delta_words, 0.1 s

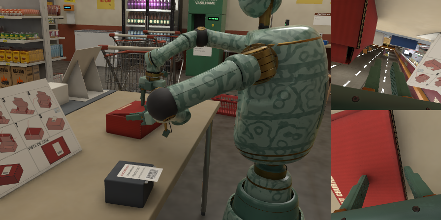R -59 390 1340, -8 100 3, 91 9 -40, 66. L -127 390 1164, -89 22 40, -41 0 -91, 18. Base. Camera 502, 1 29 96, 100 -2 0

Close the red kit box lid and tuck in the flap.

R down 13 tipnear 2 tipright 4 close 1 L right 0 B500500500
